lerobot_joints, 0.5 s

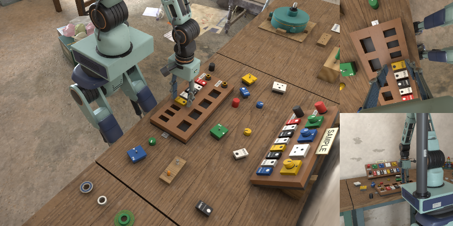R joints -2 17 0 135 0 28 -88, 364 15 63, 0 0 -100, -100 -1 0, 60. Torso joints 346. Base. Camera 770 -602 777, -41 54 -74, 79 61 2
{"j1.pos": -2.1, "j2.pos": 17.0, "j3.pos": 0.3, "j4.pos": 134.7, "j5.pos": 0.2, "j6.pos": 28.2, "j7.pos": -88.4, "grip.pos": 43, "t1.pos": 346.2, "forward.pos": 0.0, "left.pos": 0.0, "turn_left.pos": 0.0}

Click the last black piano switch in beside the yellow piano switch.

{"j1.pos": 8.6, "j2.pos": 24.8, "j3.pos": -0.7, "j4.pos": 118.1, "j5.pos": 1.0, "j6.pos": 37.2, "j7.pos": -100.1, "grip.pos": 43, "t1.pos": 346.2, "forward.pos": -0.1, "left.pos": -0.2, "turn_left.pos": 0.0}
